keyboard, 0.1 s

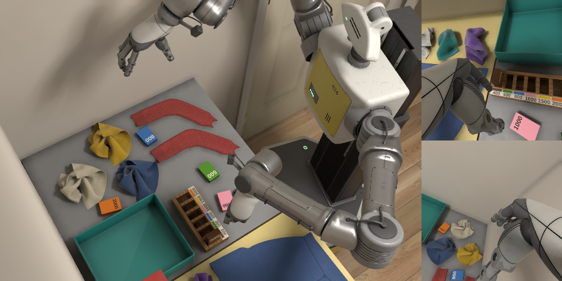R -103 1021 856, 0 100 0, -94 0 -34, 104, tips 9 -10 133, 25 112 135, 7 113 135, -11 113 131. L 141 1371 611, -7 93 36, 33 -31 89, 39, tips 12 -13 134, 16 -89 136, 7 -47 80, -11 -43 71. Base. Camera 1504, 5 85 52, 100 -6 0

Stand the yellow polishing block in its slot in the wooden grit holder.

L> d4 r1 w7 k1 q2 l3
